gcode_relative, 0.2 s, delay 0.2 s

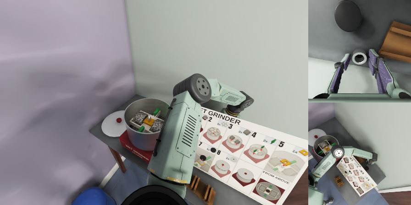R 691 -447 26, 13 -3 -99, 30 96 0, 50. Base. Camera 242 0 582, 78 0 -62, 1 -100 0

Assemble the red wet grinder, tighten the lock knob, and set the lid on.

G91 G1 X0.0 Y0.0 Z0.0 A0.0 B0.0 C0.0 S47.6
